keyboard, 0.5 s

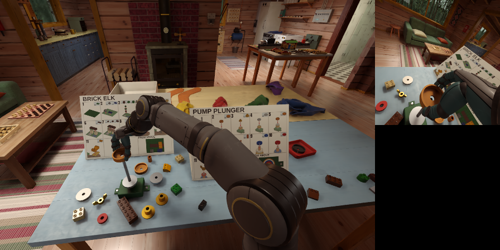R -216 374 392, -21 95 -23, -73 0 68, 49, tips 13 8 105, 20 69 105, 5 70 105. Base. Head -5 34. Camera 1356, 0 56 83, 100 0 0

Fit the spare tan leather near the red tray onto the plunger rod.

> f11 x15
